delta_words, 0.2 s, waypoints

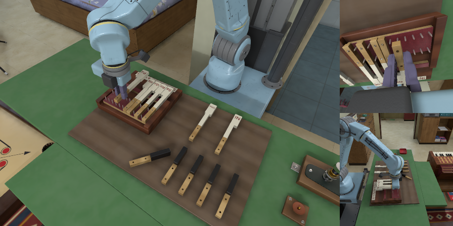R -132 435 438, 0 100 -1, -85 1 52, 11. Camera 520, 1 76 65, 100 -1 0

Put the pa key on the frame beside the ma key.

R right 1 down 5 away 1 close 11
